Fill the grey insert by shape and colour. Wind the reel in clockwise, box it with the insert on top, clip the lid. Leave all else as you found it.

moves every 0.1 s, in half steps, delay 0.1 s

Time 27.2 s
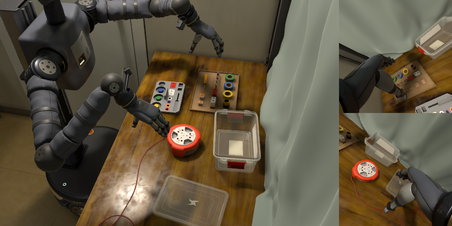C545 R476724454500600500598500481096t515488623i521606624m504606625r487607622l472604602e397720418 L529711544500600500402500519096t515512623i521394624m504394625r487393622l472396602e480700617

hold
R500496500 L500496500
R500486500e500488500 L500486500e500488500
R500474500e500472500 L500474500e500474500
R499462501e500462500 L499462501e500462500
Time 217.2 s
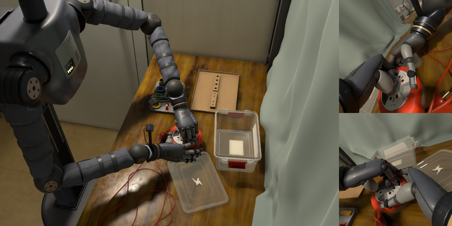C545 R504768473531549581593502463096t528492624i529605625m504629620r485629612l465617591e395735408 L507767471511593466469536588000t521456580i519458623m506456575r490460566l478462560e472697576

L490504502
L492504503i500504497
L490504505i500502499
L489504506i499500500
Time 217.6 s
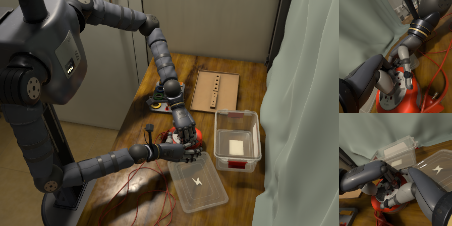C545 R504768473531549581593502463096t528492624i529605625m504629620r485629612l465617591e395735408 L505767471511593466469536588000t521456580i518459622m506456575r490460566l478462560e470699578

L490504508
L489504506
L490504505i500502499
L489504506i500502499
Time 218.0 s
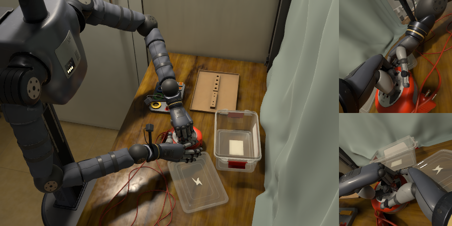C545 R504768473531549581593502463096t528492624i529605625m504629620r485629612l465617591e395735408 L502767472511593466469536588000t521456580i518457623m506456575r490460566l478462560e468701580

L490504508i500501499
L492504509
L493504510
L493504510
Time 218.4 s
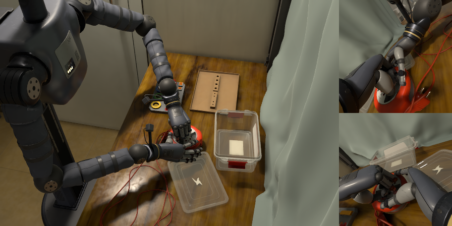C545 R504768473531549581593502463096t528492624i529605625m504629620r485629612l465617591e395735408 L500767473511593466469536588000t521456580i518455623m506456575r490460566l478462560e466702581

L495504512i500503499
L495502512
L498502511i500504498
L498504511i501506497
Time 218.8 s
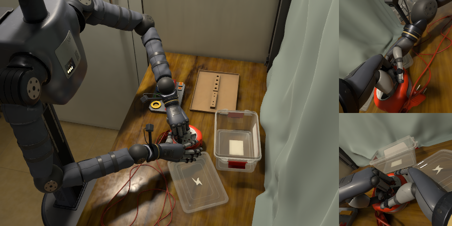C545 R504768473531549581593502463096t528492624i529605625m504629620r485629612l465617591e395735408 L498767475511593466469536588000t521456580i517453624m506456575r490460566l478462560e465702583

L498504514
L498504514
L499504513
L501504514i501506498
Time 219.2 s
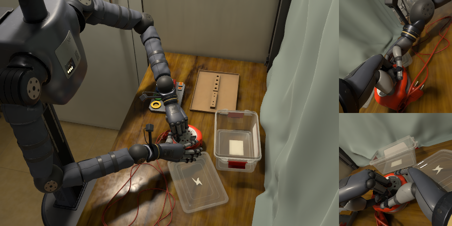C545 R504768473531549581593502463096t528492624i529605625m504629620r485629612l465617591e395735409 L497767477511593466469536588000t521456580i518454623m506456575r490460566l478462560e464701585

L501502514i501507497
L501502514i501508496
L504504514i502510495
L504504514i502509496
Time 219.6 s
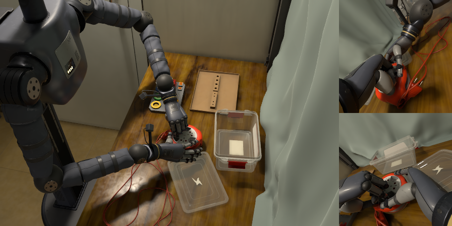C545 R504768473531549581593502463096t528492624i529605625m504629620r485629612l465617591e395735409 L497767480511593466469536588000t521456580i518456623m506456575r490460566l478462560e463700587

L504504514
L504504514i502508496
L506504514
L506504514
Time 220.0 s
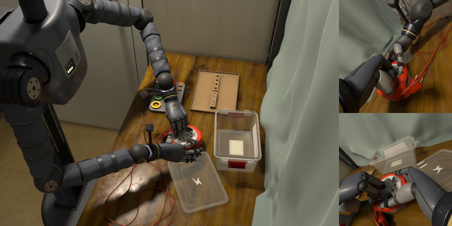C545 R504768473531549581593502463096t528492624i529605625m504629620r485629612l465617591e395735409 L498767482511593466469536588000t521456580i518457622m506456575r490460566l478462560e463698589

L505504512
hold
hold
hold
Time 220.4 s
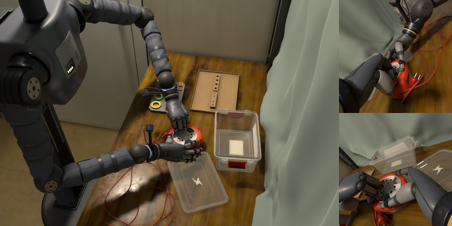C545 R504768473531549581593502463096t528492624i529605625m504629620r485629612l465617591e395735409 L499767484511593466469536588000t521456580i518458622m506456575r490460566l478462560e464696589

L528504525
L560504541
L582504520
L581504479
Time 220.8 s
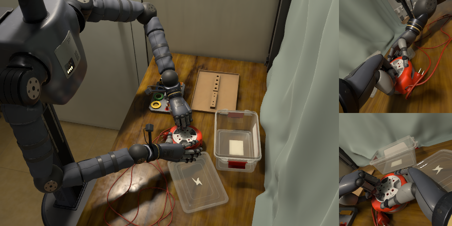C545 R504768473531549581593502463096t528493624i529605625m504629620r485629612l465617591e395735409 L504767488511593466469536588000t521456580i519461620m506456575r490460566l478462560e470689588

L554504441
L517502418
L469502424i500499501
L429502441i500499501
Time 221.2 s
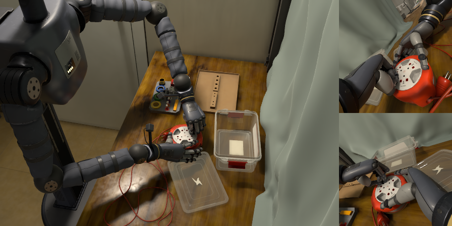C545 R504768473531549581593502464096t528492624i529604625m504629620r485629612l465617591e395735408 L515767478511594466469535588000t521456580i520466618m506456575r490460566l478462560e480685575

R494530503 L414504487i500502499
L427502536
R496530502 L458502567
L490504580i500501499
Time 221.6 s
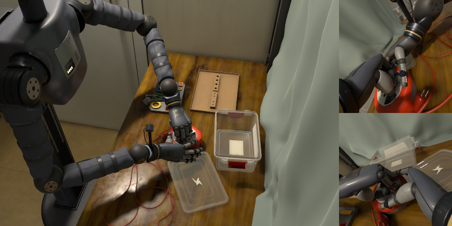C545 R504768473531549581593502464096t528492624i529604625m504629620r485629612l465617591e395735408 L499767474511594466469535588000t521456580i519461621m506456575r490460566l478462560e466702582

L530504571
L563504549
L583504513
L582504475i501504499
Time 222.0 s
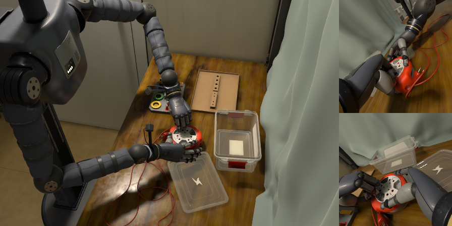C545 R504768473531549581593502464096t528492624i529604625m504629620r485629612l465617591e395735408 L504767488511593466469536588000t521456580i519459621m506456575r490460566l478462560e469689589

L555504439
L519502420
L468504422i500502499
L433502442i500502499
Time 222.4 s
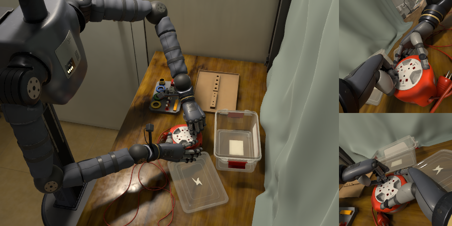C545 R504768473531549581593502464096t528492624i529604625m504629620r485629612l465617591e395735408 L515767478511593466469536588000t521457580i520463620m506456575r490460566l478462560e480684575

L417502487i500504498
L427502533i500502499
L454502566
L487504580i499501499
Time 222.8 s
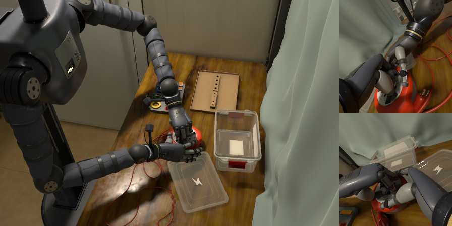C545 R504768473531549581593502464096t528492624i529604625m504629620r485629612l465617591e395735408 L500767474511594466469535588000t521456580i520461621m506456575r490460566l478462560e466702582

L529504569
L562504551i498501499
L580504513i498501499
L578504479i498499500
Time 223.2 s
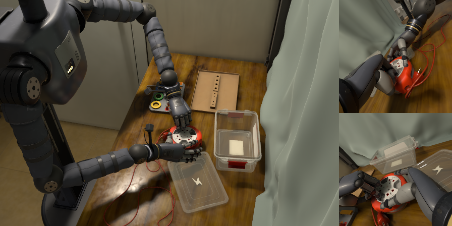C545 R504768473531549581593502464096t528492624i529604625m504629620r485629612l465617591e395735408 L503767488511593466469536588000t521456580i518459622m506456575r490460566l478462560e469689589

L550502475
hold
hold
hold
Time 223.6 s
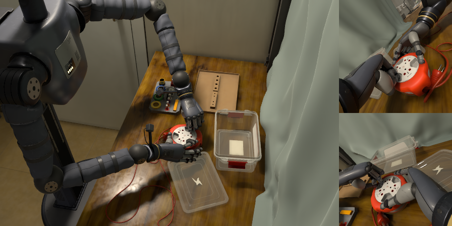C545 R504768473531549582593502464096t528492624i529604625m504629620r485629612l465617591e395735408 L513767485511593466469536588000t521456580i519460621m506456575r490460566l478462560e478682580

hold
L509504460
L509504427
L475504421i498497501
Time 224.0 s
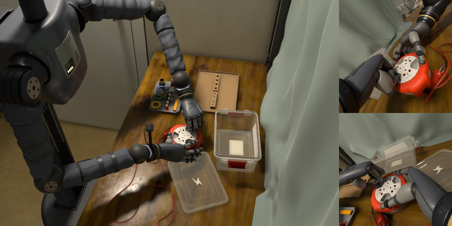C545 R504768473531549581593502464096t528492624i529604625m504629620r485629612l465617591e395735408 L514767483511593466469536588000t521456580i519461620m506457575r490460566l478462560e479683578

L436502440
L422502488
L428502532
L454504563i498501500
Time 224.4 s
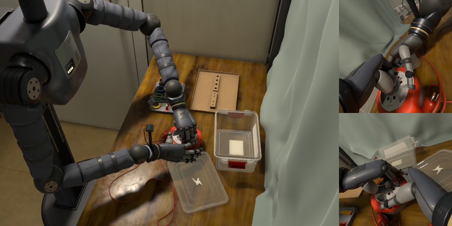C545 R504768473531549582593502464096t528492624i529604625m504629620r485629612l465617591e395735408 L504767471511594466469535588000t521456580i518457622m506456575r490460566l478462560e470700579

L484504577
L528506574i501508497
L561506555i500508496
L584504517i501509496
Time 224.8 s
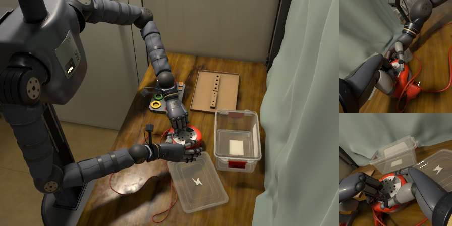C545 R504768473531549581593502464096t528492624i529604625m504629620r485629612l465617591e395735408 L499767485511593466469536588000t521456580i517452624m506457575r490460566l478462560e465695590

L587504479i501508496
L561504442
R496532502 L523502418
L473502419i500498501
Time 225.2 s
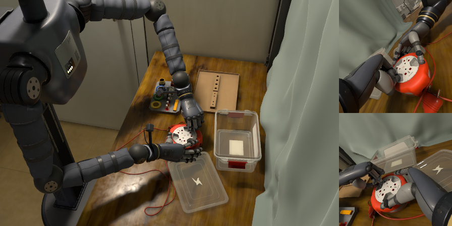C545 R504768473531549582593502464096t528492624i529604625m504629620r485629612l465617591e395735408 L515767483511593466469536588000t521456580i520466618m506457575r490460566l478462560e479682578

L433502440i499498501e441602511
L416504486i500502499e423592541
L426502531e425556559
R496530502 L455502565e448508566
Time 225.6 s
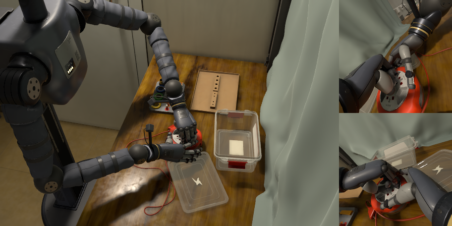C545 R504768473531549582593502464096t528492624i529604625m504629620r485629612l465617591e395735408 L503767471511594466469535588000t521456580i519460621m506456575r490460566l478462560e470699578

L486504579e479466562
L529504572i500504498
L562504551
L584504514
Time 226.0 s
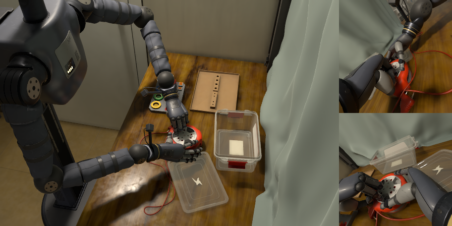C545 R504768473531549582593502464096t528492624i529604625m504629620r485629612l465617591e395735408 L500767486511593466469536588000t521456580i518457622m506457575r490460566l478462560e465694590

L584504476i501505498
L556504441
L521504420
L472504421i501501500
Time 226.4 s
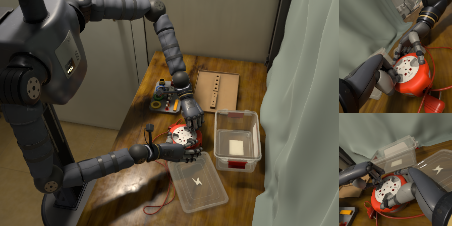C545 R504768473531549582593502464096t528492624i529604625m504629620r485629612l465617591e395735408 L515767483511593466469536588000t521456580i520465619m506456575r490460566l478462560e479683578

L433502440i500501499
L413502483i500502499
L422502529
L454502566i499500500
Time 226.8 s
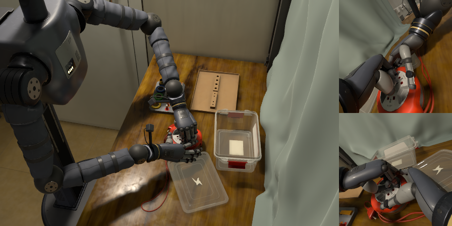C545 R504768473531549582593502464096t528492624i529604625m504629620r485629612l465617591e395735408 L504767471511594466469535588000t521456580i519460621m506456575r490460566l478462560e470699578

L484504580i499501499
L528504574
L562504554i499502498
L584504517
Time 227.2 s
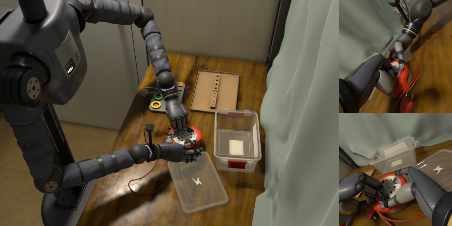C545 R504768473531549581593502464096t528492624i529605625m504629620r485629612l465617591e395735408 L499767485511593466469536588000t521456580i518456623m506456575r490460566l478462560e465694590

L585504477i499501499
L558504439i499500500
L518502417i499499501
L470502419
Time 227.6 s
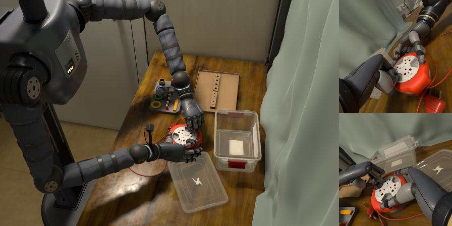C545 R504768473530549582593502464096t528492624i529604625m504629620r485629612l465617591e395735408 L515767483511593466469536588000t521456580i519463619m506457575r490460566l478462560e479683578

L435502441
L414504482
L422502529
L452502565i500503499
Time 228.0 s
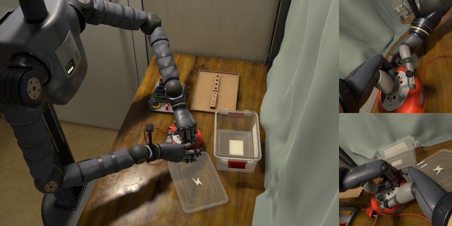C545 R504768473531549582593502464096t528492624i529604625m504629620r485629612l465617591e395735408 L504767471511594466469535588000t521456580i518458622m506456575r490460566l478462560e470699578

L484504580i500504498
L529504572
L564504552i501506497
L581504514
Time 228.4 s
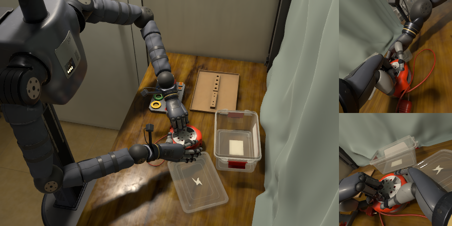C545 R504768473531549581593502464096t528492624i529605625m504629620r485629612l465617591e395735408 L499767485511593466469536588000t521456580i518457622m506457575r490460566l478462560e465694590

L577504481
L548502476
R496532502 L521502489i499499501
Li499498501
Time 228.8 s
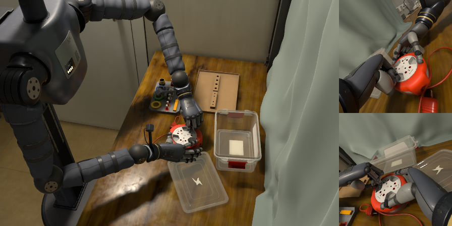C545 R504768473530549582593502464096t528492624i529604625m504629620r485629612l465617591e395735408 L513767485511593466469536588000t521456580i520465619m506456575r490460566l478462560e478682580

hold
L505504494
L510504471i499497502
L512504448
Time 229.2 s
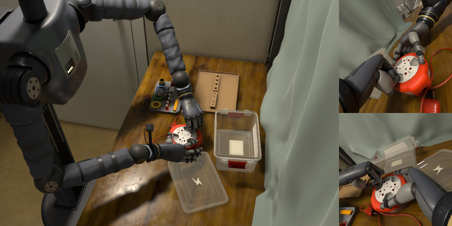C545 R504768473531549582593502464096t528492624i529605625m504629620r485629612l465617591e395735408 L514767485511593466469536588000t521456580i520465618m506457575r490460566l478462560e478682580

L493504437
L474504439i499497501
L448504456i499498500
L438504482i498498500e445572525
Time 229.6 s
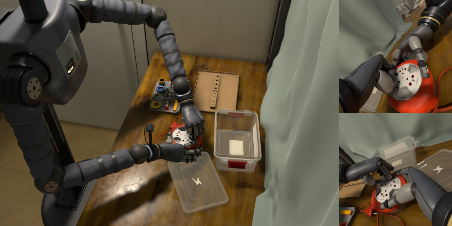C545 R504768473531549582593502464096t528491624i529604625m504629620r485629612l465617591e395735408 L513767473511593466469536588000t521456580i519460621m506456575r490460566l478462560e478689574

R496530502 L439502507e444554538
L446502527e448532545
L463504547i499503499e460506550
L480504558i499501500e476484548
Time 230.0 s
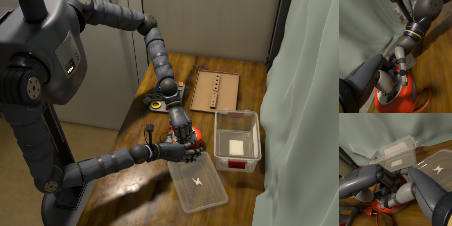C545 R504768473531549582593502464096t528492624i529604625m504629620r485629612l465617591e395735408 L500767474511593466469536588000t521456580i518455623m506456575r490460566l478462560e467701582

L507504561i499503499e498462538
L530502554i500506498e521444522
L550504540i500507497
L563504522i501509496
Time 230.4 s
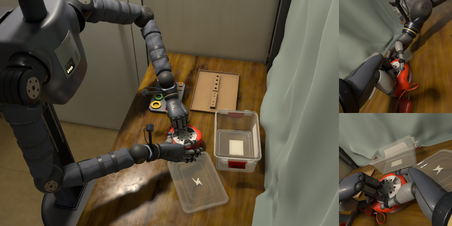C545 R504768473531549582593502464096t528492624i529604625m504629620r485629612l465617591e395735408 L499767486511593466469536588000t521456580i517453624m506457575r490460566l478462560e465694590

L568502499i502509496
L563504481i501504498
L542504484
L522502493i500499500
